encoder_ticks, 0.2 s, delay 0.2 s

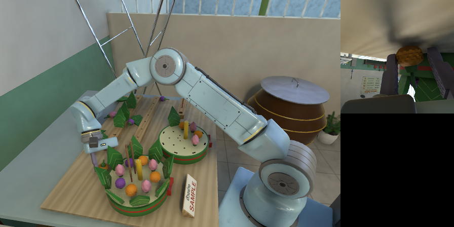R joints 1 57 29 76 -18 89 7, 560 228 36, -53 36 -77, -32 -92 -21, 38. Torso joints 441. Base. Camera 121 448 547, 47 -68 -56, -82 -57 1
2058,2697,2381,2917,1838,3062,2122,38,441,0,0,2048

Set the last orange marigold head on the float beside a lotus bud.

2059,2696,2381,2920,1839,3059,2122,20,441,0,0,2048
